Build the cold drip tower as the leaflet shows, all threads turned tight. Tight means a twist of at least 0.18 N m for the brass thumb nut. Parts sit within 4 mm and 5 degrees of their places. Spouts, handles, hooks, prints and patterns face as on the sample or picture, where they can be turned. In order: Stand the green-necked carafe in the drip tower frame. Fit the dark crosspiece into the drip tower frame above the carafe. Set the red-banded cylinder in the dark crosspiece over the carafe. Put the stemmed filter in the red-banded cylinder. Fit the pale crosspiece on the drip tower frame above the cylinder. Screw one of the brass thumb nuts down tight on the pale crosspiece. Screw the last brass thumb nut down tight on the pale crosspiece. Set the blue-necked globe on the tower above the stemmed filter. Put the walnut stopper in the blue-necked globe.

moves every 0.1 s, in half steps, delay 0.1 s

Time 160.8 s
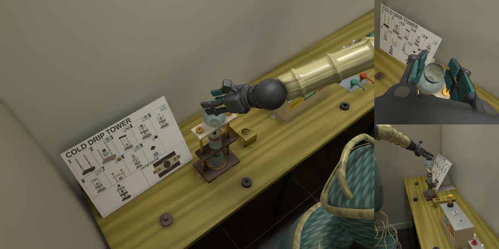C550 R501681422432556547557500582060e654611402

hold
hold
R509492492500500498500
R519484482
R523476471500496500500
R518476460500492500500
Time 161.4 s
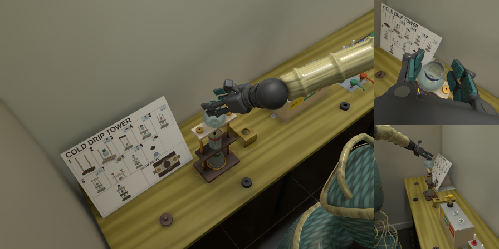C550 R503680420432557547557500582063e656611400

R508488437500482498500
R495500415500474498500
R478520411498470500500
R465542417498470500500
R452562432500472500500
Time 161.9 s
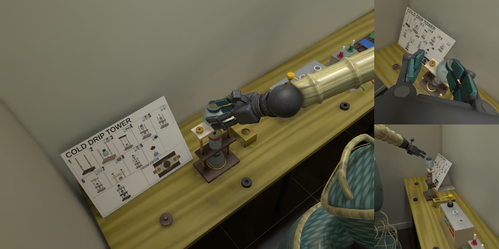C550 R504678402425557534542500591063e661610399

R443576440500474500500
R441584451498476500500
R441590459498480498500
R441592461498482498500
R441590459500482500500
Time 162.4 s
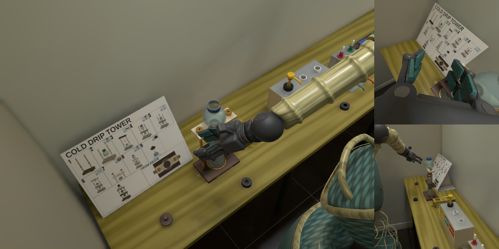C550 R490698387420558517521500598063e640616411

R444590462500484500500
R446592464500484500500
R447592460500484502500
R447592458498484502500
R449592457498486500500
